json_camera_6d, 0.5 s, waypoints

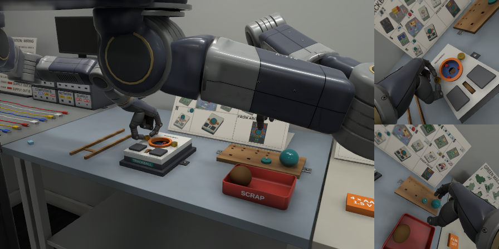R 193 -12 758, 0 95 32, 47 -28 84, 63, tips 15 8 124, 24 85 125, 7 86 126, -10 40 66, -21 40 59. L -122 43 917, -1 95 31, -68 22 -70, 12, tips 17 -28 107, 19 -65 108, 6 -45 62, -10 -43 56, -22 -42 51. Base. Camera 382, 0 -95 -32
{"right": {"position": [0.193, -0.012, 0.758], "rotation": [-0.882, -0.154, 0.445, 0.471, -0.278, 0.837], "gripper": 0.063, "thumb": [0.015, 0.008, 0.124], "index": [0.024, 0.085, 0.125], "middle": [0.007, 0.086, 0.126], "ring": [-0.010, 0.040, 0.066], "little": [-0.021, 0.040, 0.059]}, "left": {"position": [-0.122, 0.043, 0.917], "rotation": [0.737, 0.220, -0.638, -0.675, 0.222, -0.703], "gripper": 0.012, "thumb": [0.017, -0.028, 0.107], "index": [0.019, -0.065, 0.108], "middle": [0.006, -0.045, 0.062], "ring": [-0.010, -0.043, 0.056], "little": [-0.022, -0.042, 0.051]}, "base": [0.000, 0.000, 0.000]}

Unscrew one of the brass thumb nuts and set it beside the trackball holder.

{"right": {"position": [0.193, -0.012, 0.758], "rotation": [-0.882, -0.153, 0.446, 0.471, -0.278, 0.837], "gripper": 0.063, "thumb": [0.015, 0.008, 0.124], "index": [0.024, 0.085, 0.125], "middle": [0.007, 0.086, 0.126], "ring": [-0.010, 0.040, 0.066], "little": [-0.022, 0.039, 0.059]}, "left": {"position": [-0.120, 0.041, 0.916], "rotation": [0.004, 0.314, -0.949, -1.000, -0.005, -0.005], "gripper": 0.011, "thumb": [0.017, -0.029, 0.106], "index": [0.018, -0.065, 0.108], "middle": [0.006, -0.044, 0.074], "ring": [-0.010, -0.039, 0.064], "little": [-0.021, -0.040, 0.058]}, "base": [0.000, 0.000, 0.000]}
